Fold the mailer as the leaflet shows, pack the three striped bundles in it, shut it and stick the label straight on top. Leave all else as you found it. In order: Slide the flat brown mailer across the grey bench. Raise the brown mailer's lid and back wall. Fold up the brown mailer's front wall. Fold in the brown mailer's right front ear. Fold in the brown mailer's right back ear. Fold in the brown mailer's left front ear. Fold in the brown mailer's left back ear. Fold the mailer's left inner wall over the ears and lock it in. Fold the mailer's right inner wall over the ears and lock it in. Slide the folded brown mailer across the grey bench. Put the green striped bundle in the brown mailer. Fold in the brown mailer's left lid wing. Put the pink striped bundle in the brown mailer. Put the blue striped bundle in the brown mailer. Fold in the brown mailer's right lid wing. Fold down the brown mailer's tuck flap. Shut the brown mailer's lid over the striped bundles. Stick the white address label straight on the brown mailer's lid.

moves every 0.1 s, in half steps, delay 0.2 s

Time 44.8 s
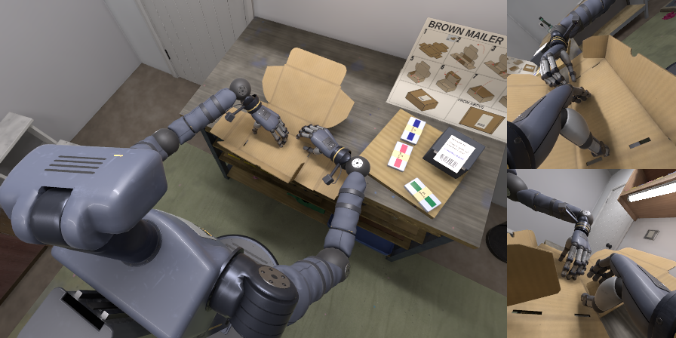C564 R521720382448573545460433562034t515523624i521571626m504572625r487571622l472574609e531705274 L489727392500600493415504553096t515513622i521394624m504394625r488393621l472395602e404690370

hold
hold
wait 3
R515494469494498495500
R527484433489494492500
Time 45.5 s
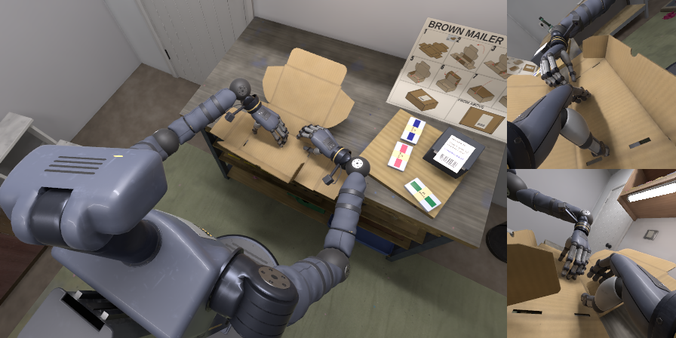C564 R521720381448573545460433562034t515523624i521571626m504572625r488572621l472574609e531705273 L489727392501600493415504553096t515513622i521394624m504394625r488393621l472395602e404690370

R532480422488490486500
R530480435487488481500
R528482458488486476500
R523484479490482473500
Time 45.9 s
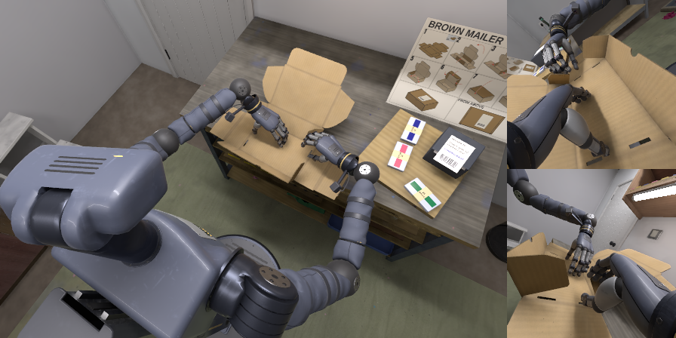C564 R525717369452579539453440565034t515523624i521571626m504572625r487572621l472574609e537703264 L489727392501600493415504553096t515513622i521394624m504394625r488393621l472395602e404690370

R518482493491482471500
R514480501488482472500 Lm500507502
R512474507486484472500
R511470515484484474500
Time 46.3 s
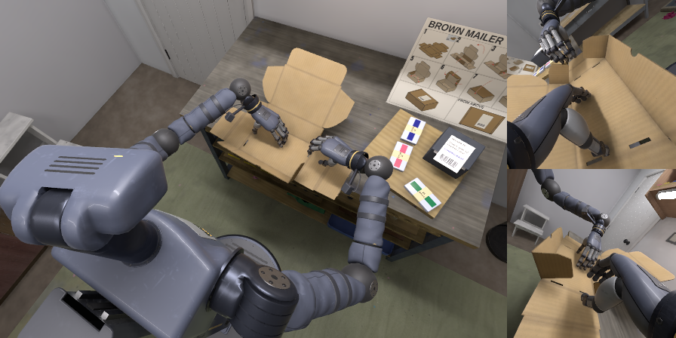C564 R531712362465590528435456562034t515523624i521571626m504572625r487572621l472574609e546696263 L489727392501600493415504553096t515513622i521394624m504394625r488393621l472395602e404690370

R509468521482484474500
R506468522482488477500 Lm499507501
R504480515489492485500
hold
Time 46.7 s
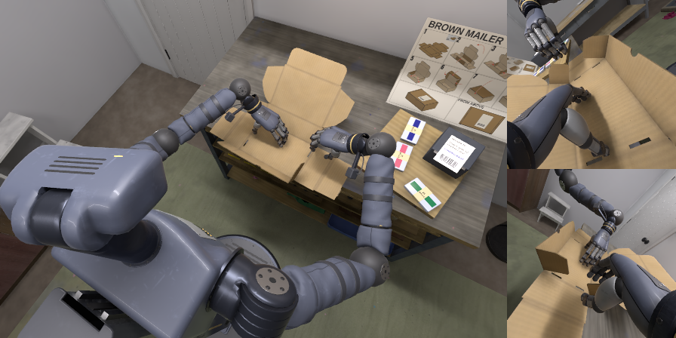C564 R533705364482597513421478557034t515523624i521571626m504572625r487572621l472574609e551687273 L489726392501600493415504552096t515513622i521394624m504394626r488393621l472395602e404690370

Lt499495501
hold
hold
R502504504
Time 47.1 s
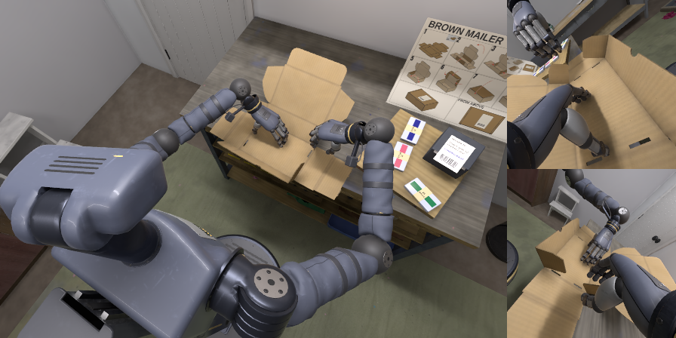C564 R534702365489599508418486555034t515523624i521571626m504572625r487572621l472574609e552683278 L489727392500600493415504553096t515513622i521394624m504394625r488393621l472395602e404690370

hold
R501504506
R501504506
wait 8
R499506519488500499500t500503501i500494500m500496500r500496500l500495500
R492508534478498499500m500495500r500495500
